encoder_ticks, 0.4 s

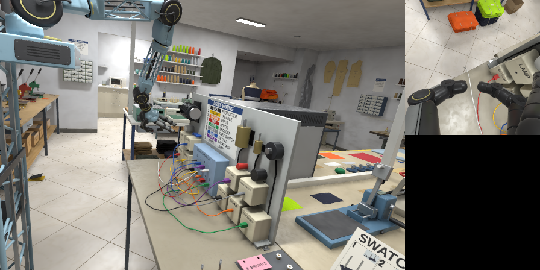R joints -15 71 27 113 21 -39 24, 588 433 208, 44 36 -82, 83 -51 22, 19, tips 0 -23 158, 30 125 157, 0 20 160, -30 125 157. Torso joints 951. Base. Camera 230 -982 565, 43 87 -24, 90 -41 11
1880,2861,2355,3335,2281,1610,2321,19,0,-23,158,30,125,157,0,20,160,-30,125,157,951,0,0,2048

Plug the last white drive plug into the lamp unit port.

1932,2864,2361,3290,2125,1790,2246,19,0,-23,159,30,124,157,0,21,161,-30,125,157,951,0,0,2048
